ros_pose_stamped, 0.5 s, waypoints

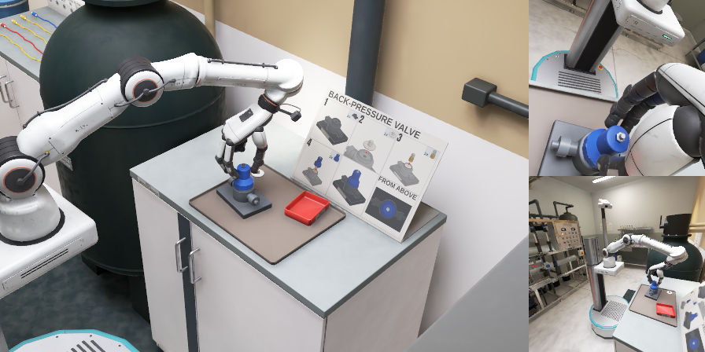R 604 -231 976, 0 -3 -100, -87 49 -1, 37, tips 21 37 176, 34 96 178, 9 96 177, -14 57 94, -30 55 85. Camera -477 -1286 2055, 60 54 -59, 68 -73 2
pose: {position: {x: 0.6043, y: -0.2308, z: 0.9764}, orientation: {x: 0.506, y: -0.863, z: 0.012, w: 0.007}}
gripper: {position: 0.0370}
thumb: {thumb_x: 0.0215, thumb_y: 0.0372, thumb_z: 0.1764}
index: {index_x: 0.0340, index_y: 0.0955, index_z: 0.1777}
middle: {middle_x: 0.0087, middle_y: 0.0956, middle_z: 0.1773}
ring: {ring_x: -0.0140, ring_y: 0.0568, ring_z: 0.0939}
little: {little_x: -0.0300, little_y: 0.0552, little_z: 0.0849}

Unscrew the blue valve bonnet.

pose: {position: {x: 0.6042, y: -0.2307, z: 0.9759}, orientation: {x: 0.261, y: -0.965, z: 0.006, w: 0.001}}
gripper: {position: 0.0151}
thumb: {thumb_x: 0.0234, thumb_y: 0.0579, thumb_z: 0.1721}
index: {index_x: 0.0321, index_y: 0.0858, index_z: 0.1757}
middle: {middle_x: 0.0087, middle_y: 0.0863, middle_z: 0.1749}
ring: {ring_x: -0.0139, ring_y: 0.0569, ring_z: 0.0894}
little: {little_x: -0.0293, little_y: 0.0563, little_z: 0.0814}
